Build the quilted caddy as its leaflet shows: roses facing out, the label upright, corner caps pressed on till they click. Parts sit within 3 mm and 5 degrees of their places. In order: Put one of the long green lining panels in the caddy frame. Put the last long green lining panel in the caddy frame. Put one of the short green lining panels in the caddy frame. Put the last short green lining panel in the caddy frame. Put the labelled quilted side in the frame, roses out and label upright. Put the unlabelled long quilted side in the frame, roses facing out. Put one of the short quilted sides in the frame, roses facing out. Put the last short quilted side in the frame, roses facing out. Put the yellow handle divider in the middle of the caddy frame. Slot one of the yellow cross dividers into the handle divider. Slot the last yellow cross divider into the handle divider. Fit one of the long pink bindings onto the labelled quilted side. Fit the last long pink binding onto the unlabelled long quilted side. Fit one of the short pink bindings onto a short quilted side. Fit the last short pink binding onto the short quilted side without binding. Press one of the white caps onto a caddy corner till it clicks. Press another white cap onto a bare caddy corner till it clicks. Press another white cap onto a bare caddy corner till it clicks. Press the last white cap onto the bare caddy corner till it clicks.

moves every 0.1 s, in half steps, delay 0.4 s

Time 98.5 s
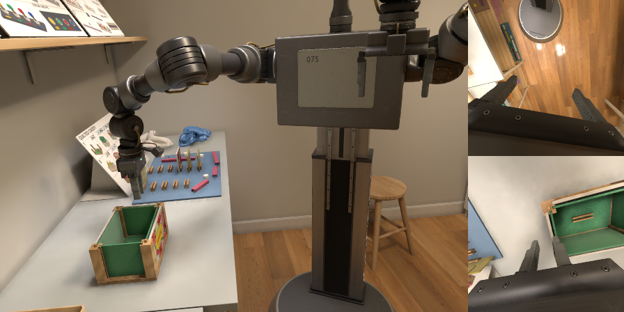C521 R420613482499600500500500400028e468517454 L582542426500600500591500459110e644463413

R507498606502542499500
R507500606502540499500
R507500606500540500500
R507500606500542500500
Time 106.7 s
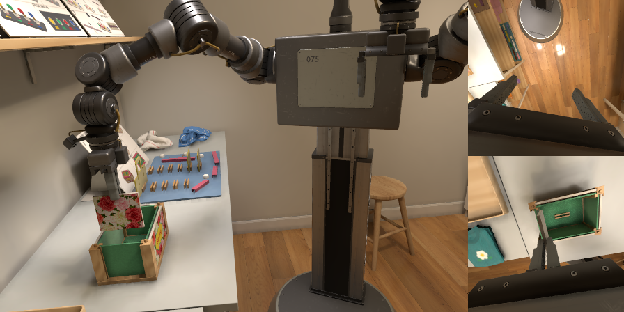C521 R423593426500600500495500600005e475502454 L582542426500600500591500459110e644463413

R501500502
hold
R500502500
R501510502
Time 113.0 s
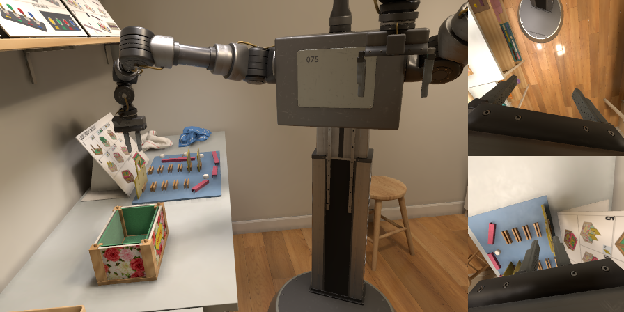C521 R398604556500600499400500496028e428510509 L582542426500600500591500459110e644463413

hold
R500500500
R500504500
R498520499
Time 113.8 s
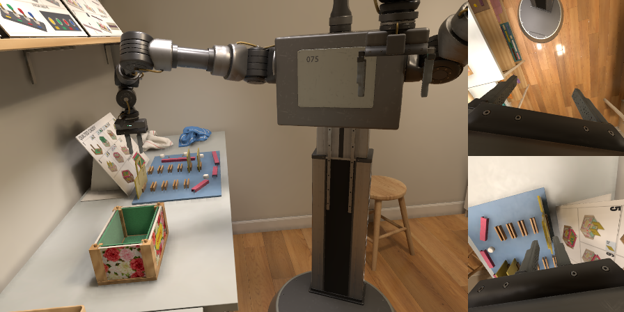C521 R397607558500600500400500495028e427512511 L582542426500600500591500459110e644463413

R500568500
R500554500
R502538499
R502518499
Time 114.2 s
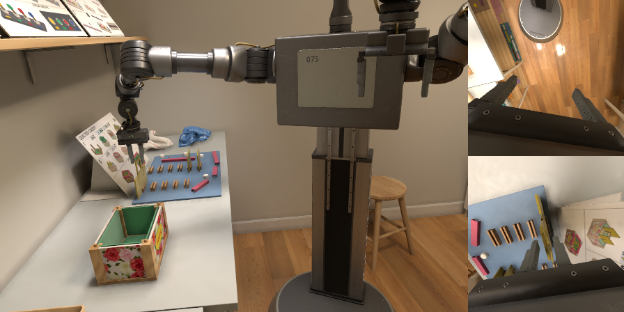C521 R397621558500600500400500495028e426521513 L581542426500600500591500459110e644463413

hold
hold
hold
hold
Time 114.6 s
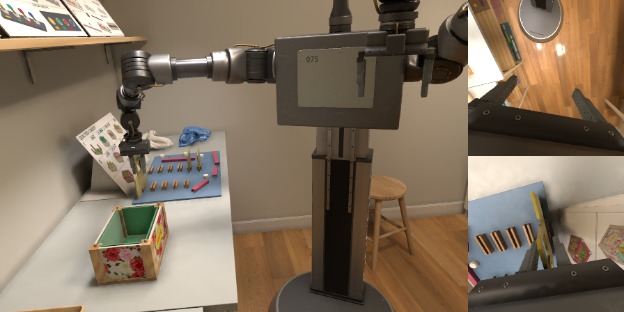C521 R397629558500600500400500495028e425526515 L581542426500600500591500459110e644463413

R500500500500500500472
hold
hold
hold
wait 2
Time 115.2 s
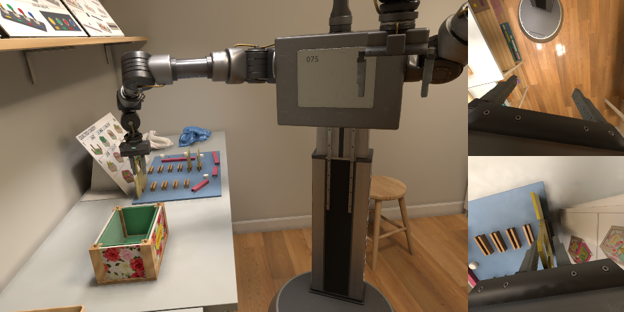C521 R397629558500600500400500495014e425526515 L581542426500600500591500459110e644463413

R500488500
R500468500
R500444500
R500426500
R503422489
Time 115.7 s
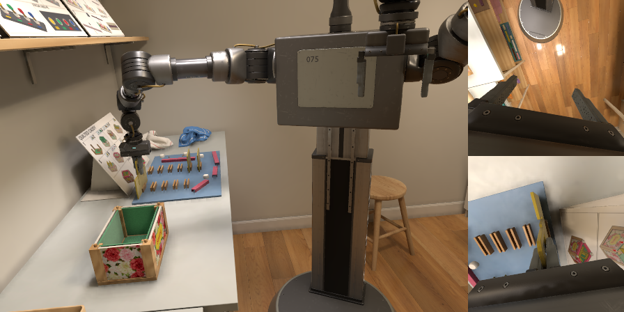C521 R397629558500600500400500495004e425526515 L581542426500600500591500459110e644463413

R507432471
R514448444e523456446
R519464416e532462425
R524472396e540468411
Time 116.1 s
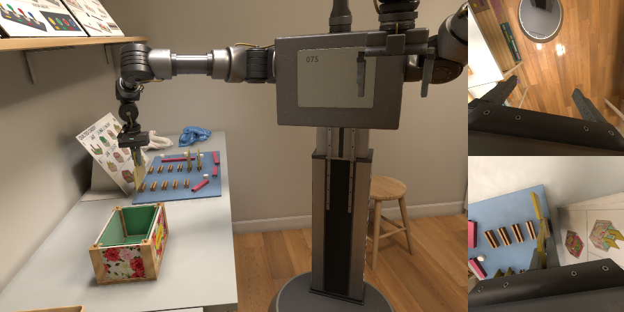C521 R397616557499600500400499495004e426518512 L581542426500600500591500459110e644463413

R525478386e546474407
R527480383
R525482384
R526482388
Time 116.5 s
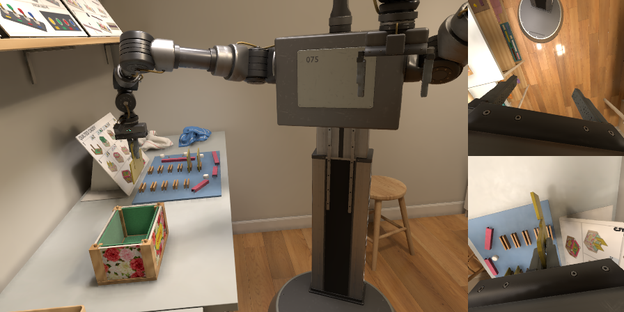C521 R400608543499600500400499495004e432511498 L581542426500600500591500459110e644463413

R526482388
R525482386
R525482386
R525480386
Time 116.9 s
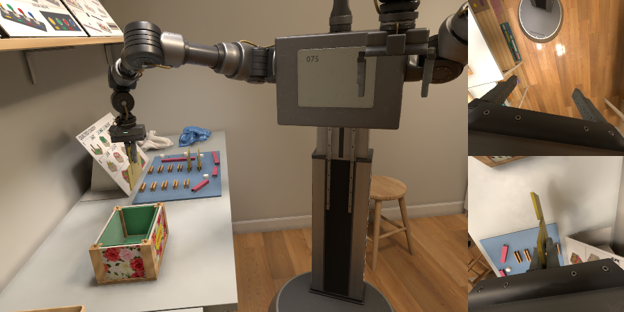C521 R405604520499600500400499495004e443506481 L581542426500600500591500459110e644463413

R525482386e565478449
R525482386e563478456
R525482386
R526480388
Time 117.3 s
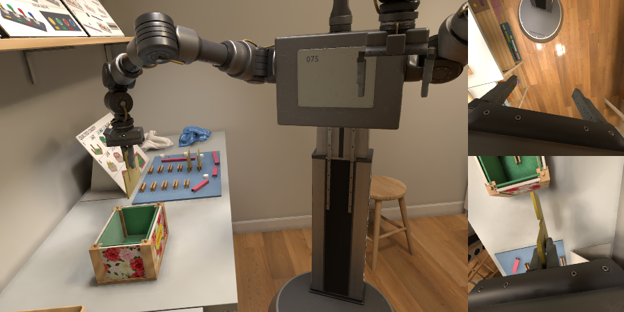C521 R410601498500600500400500495004e455503467 L582542426500600500591500459110e644463413

R525480386500502500500
R526482388
R524486390
R522498405
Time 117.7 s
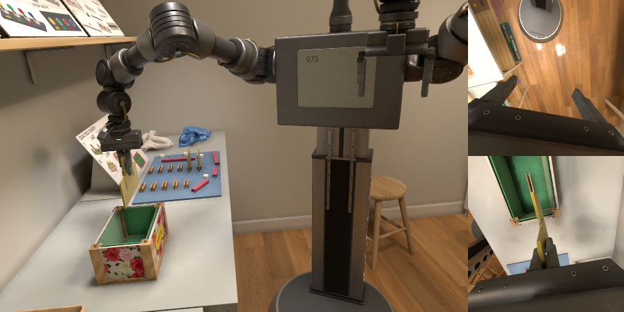C521 R415597476500600500400500495004e468499459 L582542426500600500591500459110e644463413

R517516425
R510530452
R504534476
R502526493
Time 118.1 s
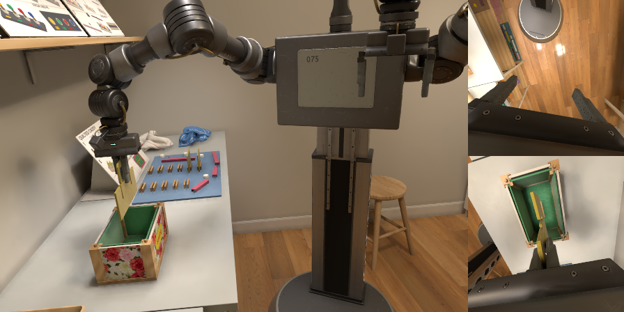C521 R420594455500600501400500496004e476499454 L582542426500600500591500459110e644463413

hold
hold
R500498500
hold
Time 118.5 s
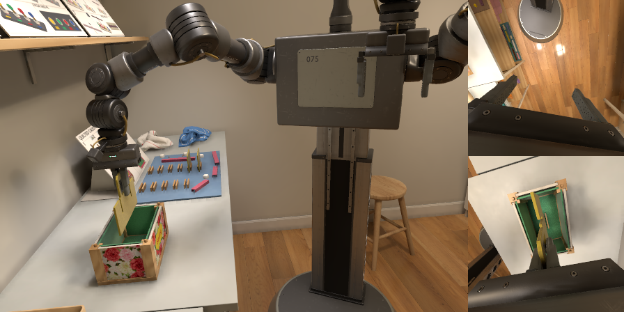C521 R421600448500600500400500496004e477503452 L581542426500600500591500459110e644463413

R498504501
R498522501e492508502
R500544500
R502568499
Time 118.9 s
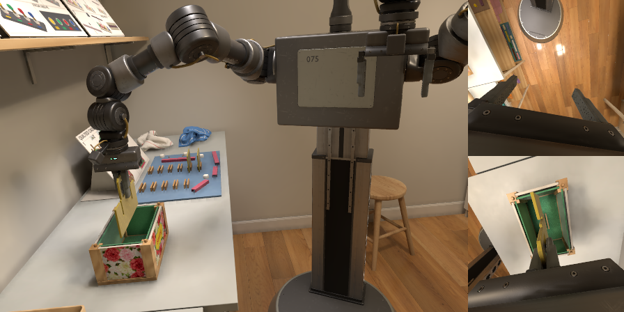C521 R421601448500600500400500496004e477503452 L582542426500600500591500459110e644463413

R500582500
R499580498
R498568501
R500548500
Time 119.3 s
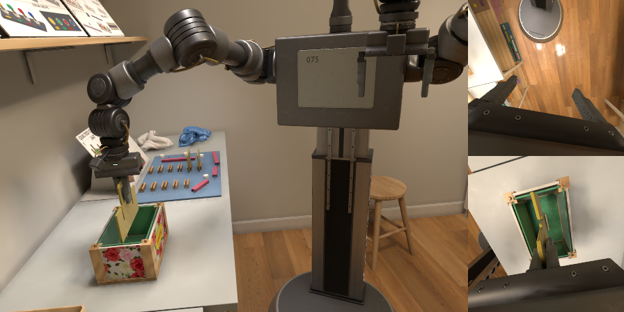C521 R421608448500600500400500496004e475508452 L582542426500600500591500459110e644463413

R502532499
R502518499
R500514500
R499516502
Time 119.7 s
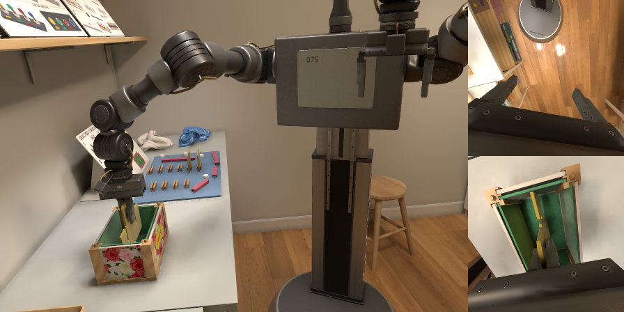C521 R421622448500600500400500496004e473518451 L581542426500600500591500459110e644463413

R499518502
R501512502
R500504500
hold
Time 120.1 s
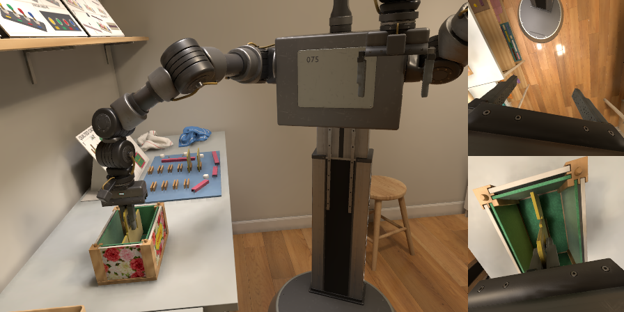C521 R421626448500600500400500496004e472521451 L582542426500600500591500459110e644463413

hold
R500500500500500500522
hold
hold
hold
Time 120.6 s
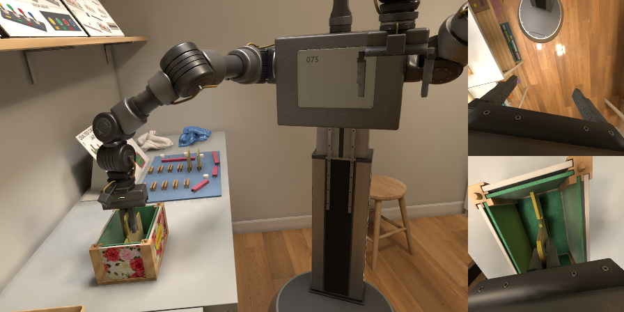C521 R421627448500600500400500496004e472522451 L582542426500600500591500459110e644463413

hold
hold
R500488500
R500466500
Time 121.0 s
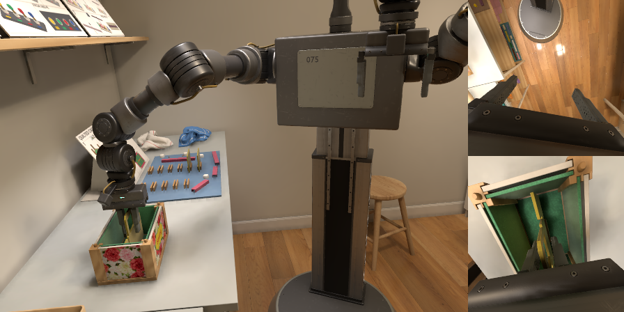C521 R421627448500600500400500496026e472522451 L582542426500600500591500459110e644463413

R500438500
R500416500e512434505
R503412505
R502424516
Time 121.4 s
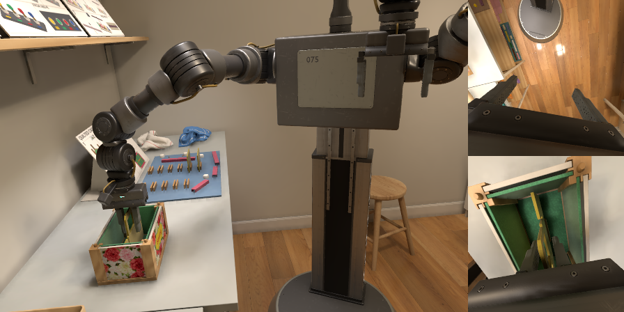C521 R421626448500600500400500496026e472522451 L581542426500600500591500459110e644463413

R505450540
R507472573
R509490603
R513500619
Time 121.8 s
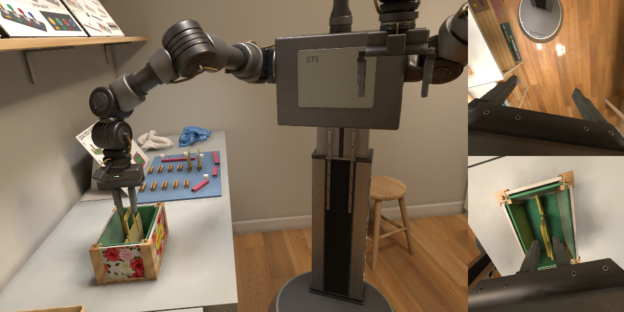C521 R421609449499600500400499496026e475508452 L582542426500600500591500459110e644463413

R514506623e471498516
R515510624e461500523
R512508623
R512510623
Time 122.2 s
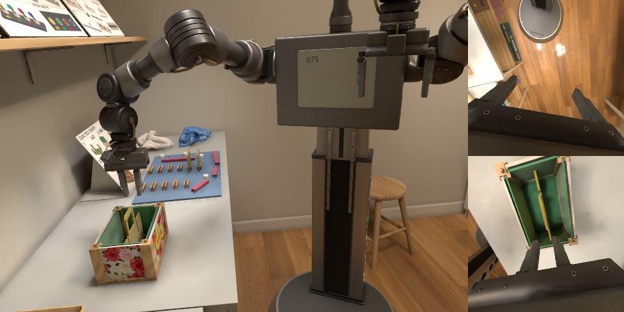C521 R423606466500600500400500496026e475505453 L582542426500600500591500459110e644463413

R512508623
R514508623
R514508623e429506558
R515508624
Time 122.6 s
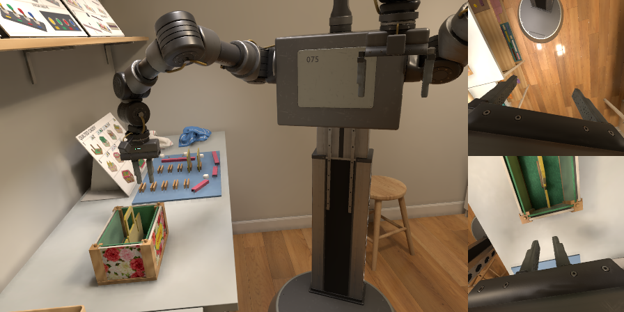C521 R425607488500600500400500496026e469505456 L582542426500600500591500459110e644463413

R512508623
R514508623
R514508623
R514508621
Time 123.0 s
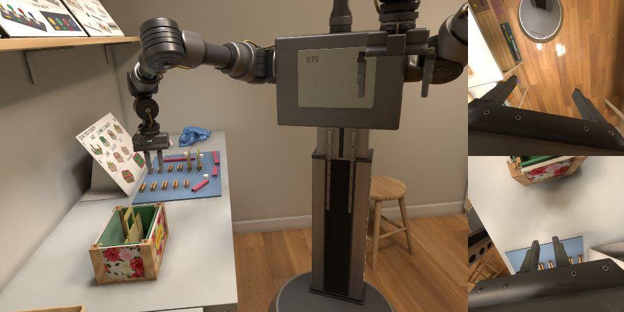C521 R428609514500600500400500496026e452507469 L582542426500600500591500459110e644463413

R512508623500498500500
R515508624
R514508623
R514508623
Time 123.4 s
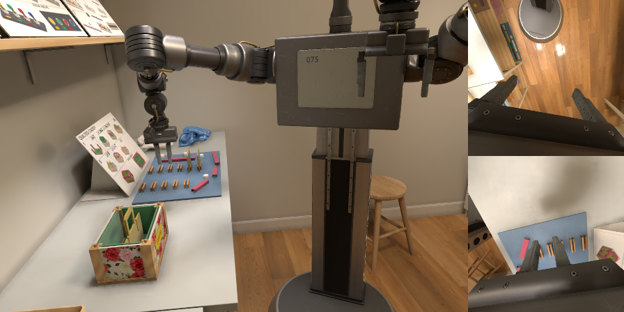C521 R431611538500600500400500496026e438510486 L581542426500600500591500459110e644463413

R514506623
R514506623
R514508621
R514508623
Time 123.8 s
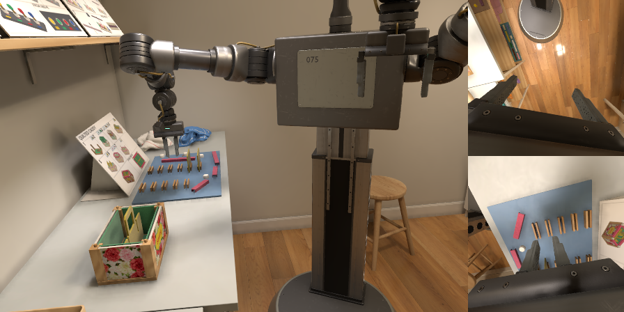C521 R433612562500600500400500495026e428514509 L581542426500600500591500459110e644463413

R514508621
R514508623
R513514612
R512520598
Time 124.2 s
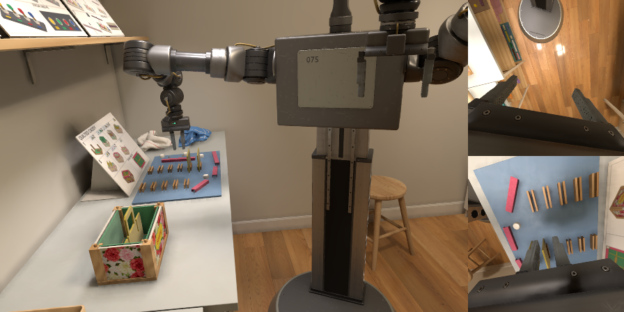C521 R436614586500600499400500495026e424519533 L582542426500600500591500459110e644463413

R508526570
R503530543
R500524516
R499512504
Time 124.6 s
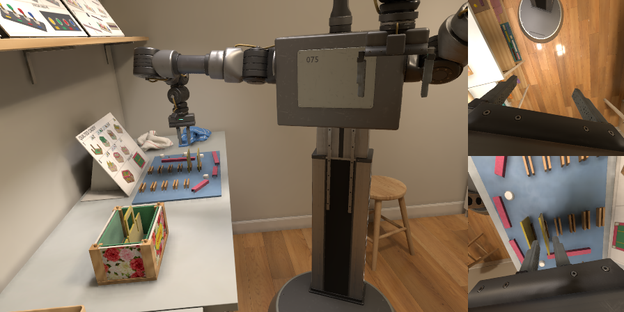C521 R439616608500600499400500495026e425524554 L582542426500600500591500459110e644463413

hold
hold
hold
R500514500
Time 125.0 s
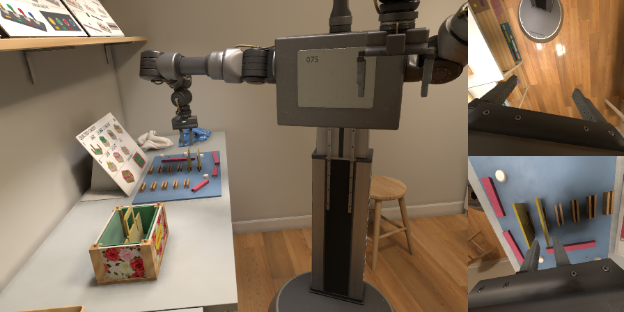C521 R439621614500600499400500495026e427526560 L581542426500600500591500459110e644463413

R500528500
R500542500
R500546500
R500540500
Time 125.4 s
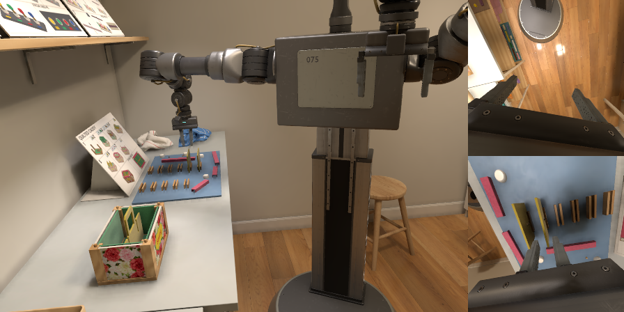C521 R439622614500600500400500495026e427527560 L582542426500600500591500459110e644463413

R500528500
hold
R501504498
hold
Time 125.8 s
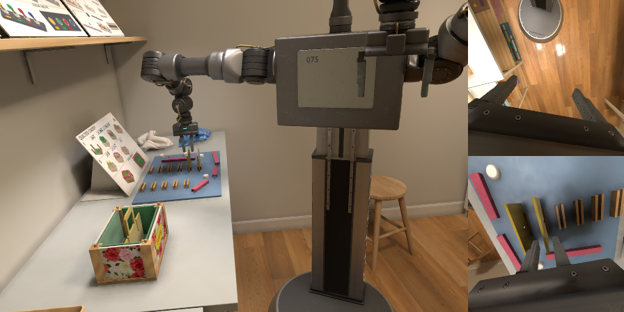C521 R439630614500600499400500495026e428528564 L581542426500600500591500459110e644463413

hold
hold
R500500500500500500474
hold
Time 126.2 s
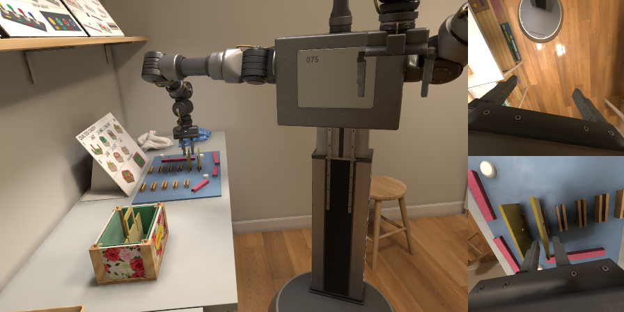C521 R439632613500600500400500495026e428528564 L582542426500600500591500459110e644463413

hold
hold
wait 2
R500488500
R500466500
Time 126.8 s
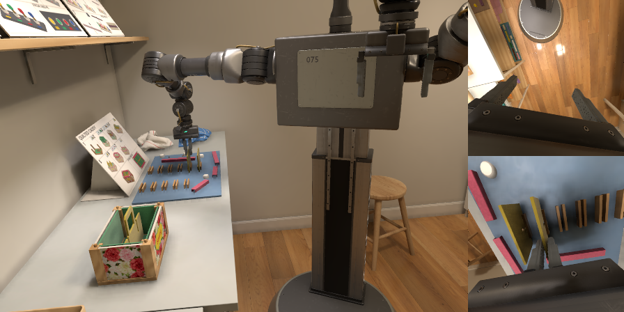C521 R439632613500600500400500495004e428528564 L582542426500600500591500459110e644463413

R500448492
R500442475500502500500
R498448447500506500500
R493460413500514500500
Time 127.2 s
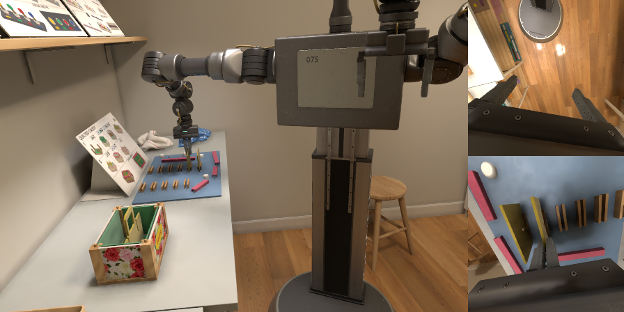C521 R439629613500600500400500495004e428528563 L581542426500600500591500459110e644463413

R491470389499524498500
R490476376499532498500
R492478376499538498500
R492480376500540500500
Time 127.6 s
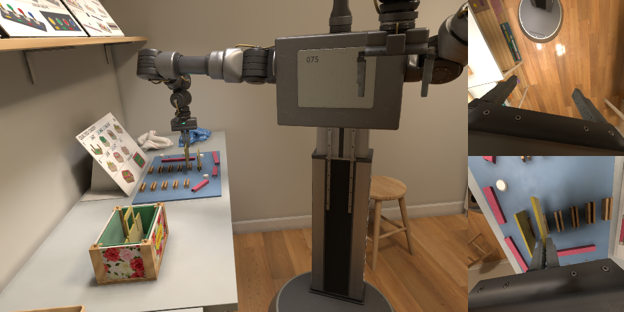C521 R438619604499600500400499499004e425523551 L582542426500600500591500459110e644463413

R492480376498542501500
R492480376498542501500
R492480376500542500500
R492480378500540500500
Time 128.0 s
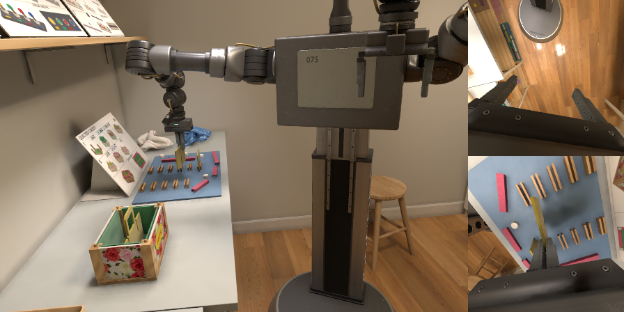C521 R436615580500600501403500523004e424516528 L581542426500600500591500459110e644463413

R492480378500540500500
R492480376498542499500
R492480378498542499500
R492478378498542501500e573470394
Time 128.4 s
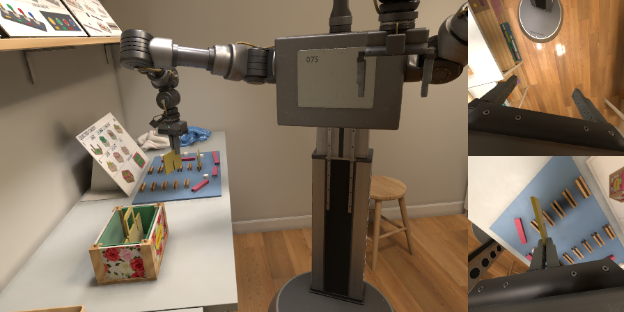C521 R435611557500600501413499549004e430509505 L581542426500600500591500459110e644463413

R492480378500540500500e579470400
R490480376500542500500
R489480375500542500500
R490480376498542501500
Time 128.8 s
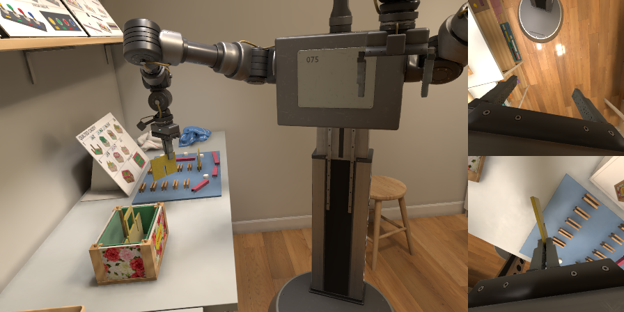C521 R433607533500600500430500571004e442504482 L581542426500600500591500459110e644463413

R492478376498542501500
R492478378498542501500
R492480378500540500500e572480460
R492480376500540500500
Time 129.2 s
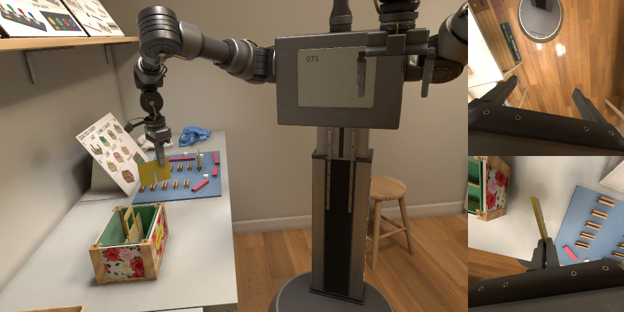C521 R431604512500600501449500586004e455501469 L582542426500600500591500459110e644463413

R490482378500538500500
R491482380498532501500
R493494394498522501500
R493512413498514501500
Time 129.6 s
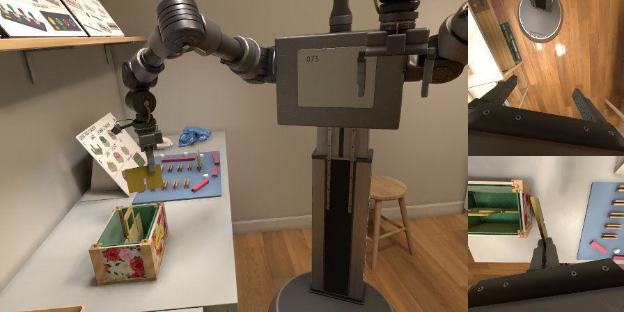C521 R429599484500600500478500597004e473496457 L582542426500600500591500459110e644463413

R495528443
R497534472
R498526492
R500514500
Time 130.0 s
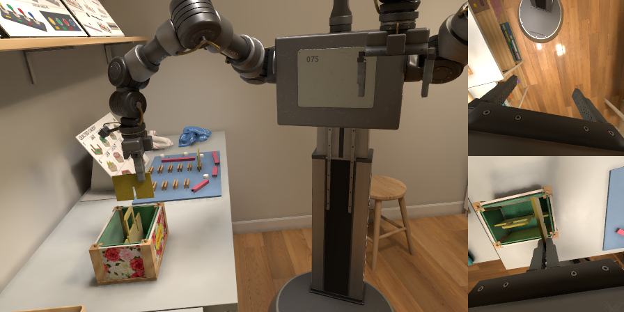C521 R428598465500600500493500600004e479495454 L582542426500600500591500459110e644463413

hold
hold
hold
R501526502500502500500
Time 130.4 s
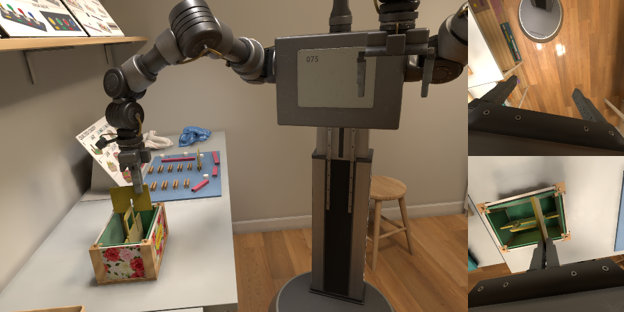C521 R427603460500600500495500600004e479500452 L581542426500600500591500459110e644463413

R499552502
R499572502
R498570501e484548494
R502556499e487536497
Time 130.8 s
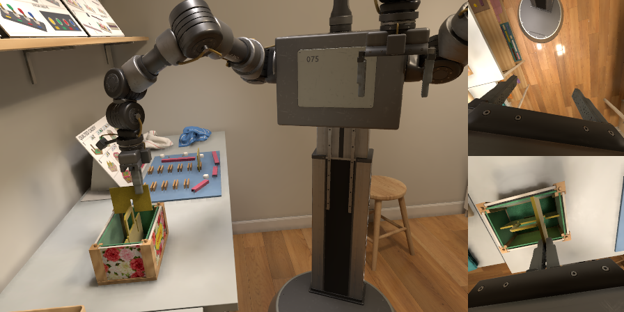C521 R428604460500600500495500600004e479501452 L582542426500600500591500459110e644463413

R502536499501502502500
R502522499
R501518502
R500530500
